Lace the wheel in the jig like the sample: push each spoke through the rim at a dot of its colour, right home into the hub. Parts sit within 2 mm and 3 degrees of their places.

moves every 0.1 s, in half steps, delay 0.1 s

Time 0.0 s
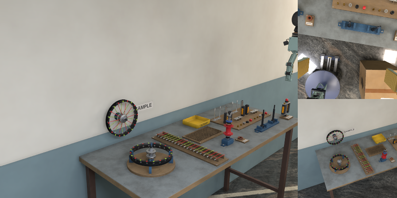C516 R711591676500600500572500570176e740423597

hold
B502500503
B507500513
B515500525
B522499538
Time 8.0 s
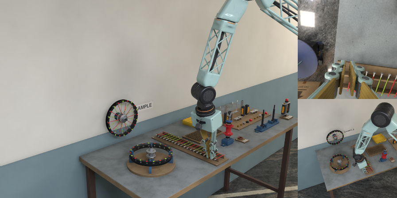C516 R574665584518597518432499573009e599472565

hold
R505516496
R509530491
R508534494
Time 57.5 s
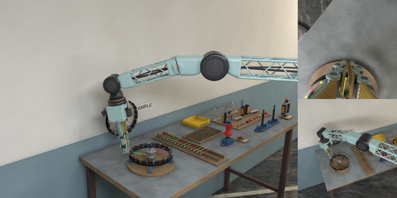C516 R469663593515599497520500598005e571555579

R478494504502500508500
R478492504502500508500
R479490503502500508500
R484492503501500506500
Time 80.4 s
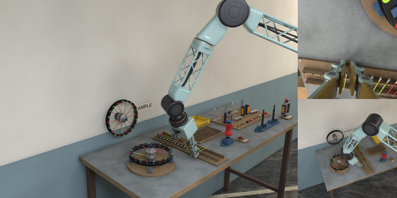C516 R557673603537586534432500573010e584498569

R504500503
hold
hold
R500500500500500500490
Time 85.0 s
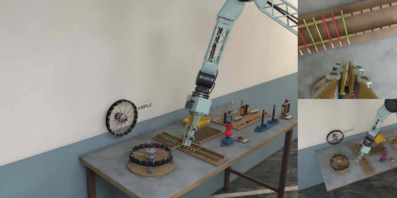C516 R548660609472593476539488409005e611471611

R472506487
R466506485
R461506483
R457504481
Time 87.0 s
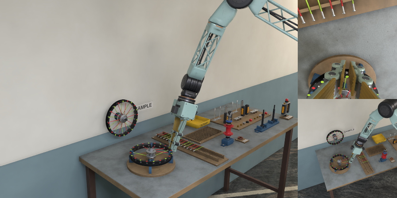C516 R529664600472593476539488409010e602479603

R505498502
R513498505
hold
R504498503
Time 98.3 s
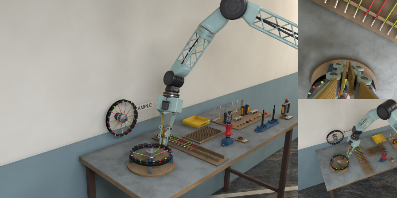C516 R517663616483594469587500450005e599491613

R495502489
R496502491
R496502491
R497500495
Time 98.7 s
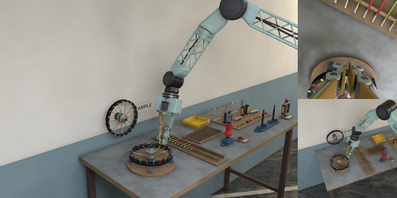C516 R516664614482593469587500450005e598492612

hold
hold
R500500500500500500510
R499500498500500500504
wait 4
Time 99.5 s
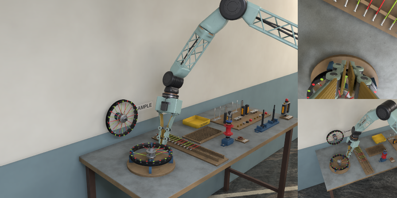C516 R516664614483593469587500450005e598492611

hold
hold
R502500504
R505498511
R506498513
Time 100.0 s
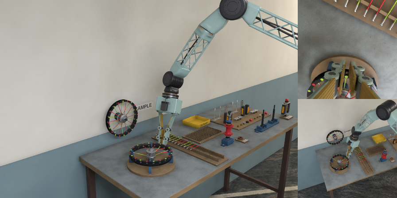C516 R516664614483594469587500450010e598492611

hold
hold
hold
R500500500500500500490
hold
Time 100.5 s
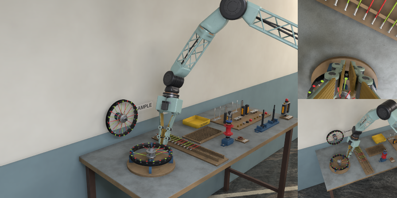C516 R517663615482593469587500450010e599491612

hold
hold
R498500496
R496500491
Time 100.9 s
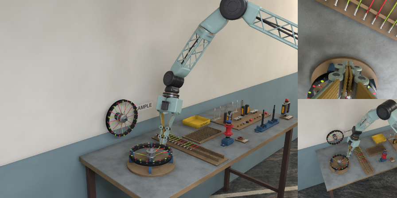C516 R517664615482593469587500450000e599491613

R495502489
R497502493
R498500496
hold
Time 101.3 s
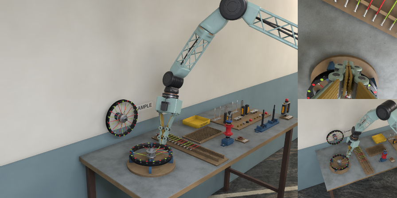C516 R516664614483594469587500450000e598492611

hold
R503492507
R510486515500498500500
R517486516503492501500
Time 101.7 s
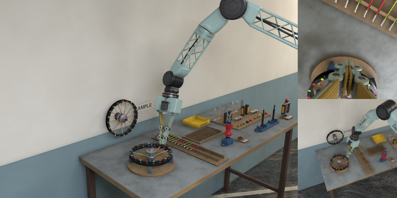C516 R517663614482594469587500451000e598491611

R520494508505484502510
R522498500512464506500
R523498498515442508500
R523498493520428508500
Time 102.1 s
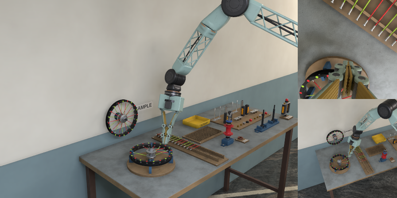C516 R521661616485595472595506469002e600488612

R525500492520422508500
R526500490520420508500
R527502491519418507500
R526502490518418505500
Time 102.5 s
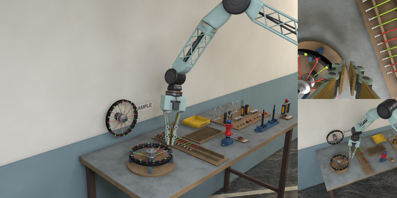C516 R527661614492597479595514528010e600485607

R526502490515418504500
R529502491515416504500
R529504491514416502500
R528504489512418501500
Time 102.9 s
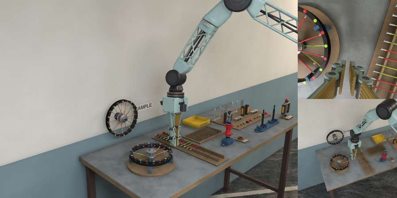C516 R533662612499599487558511580010e599483601

R527504491512418501500
R528504493511416499500
R530506492510416497500
R529508495508416498500
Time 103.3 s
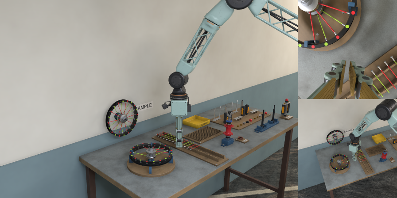C516 R539663610503600496499504600010e599480596

R532508498507416497500
R531510500507424497500
R530512503505438496500
R525512506503460496500
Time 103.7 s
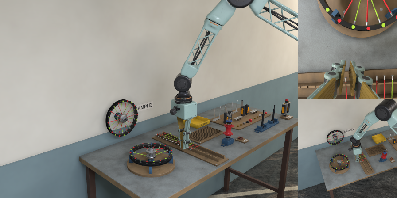C516 R545665610504600503443500582010e599478592

R521510507501482497500
R512506506502494499500
hold
hold
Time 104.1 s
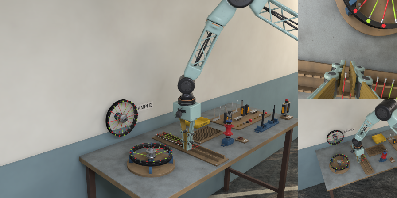C516 R549667611505600505432500573010e599478592

hold
R501512502
R503522501
R504524503
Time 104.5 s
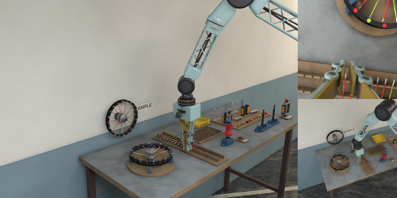C516 R549668612505600505432500573010e599479592

R506516504
R508510507
R508506507
hold
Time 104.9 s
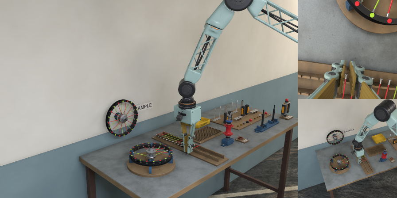C516 R550671613505600505432500573010e597482593

R501500502
hold
R500500500500500500490
R500500500
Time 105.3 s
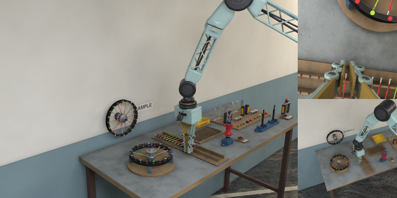C516 R551672613505600505432500573010e598482594

hold
hold
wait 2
R495496494
R488490488
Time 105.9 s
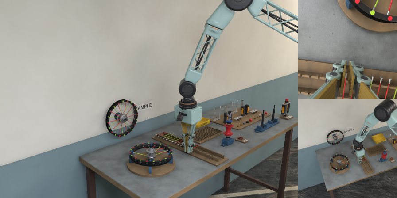C516 R551672613505600505432500573005e598482594

R479476479
R470464479
R451460495
R430462516499502498500
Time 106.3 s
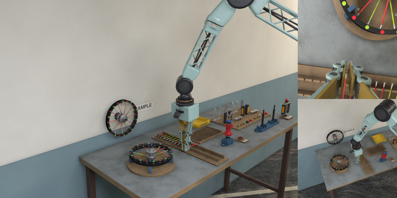C516 R545665609505600505432499573005e598479590

R414466533499508498500
R405468542499516503500
R396472546502530508500
R387474546503546512500
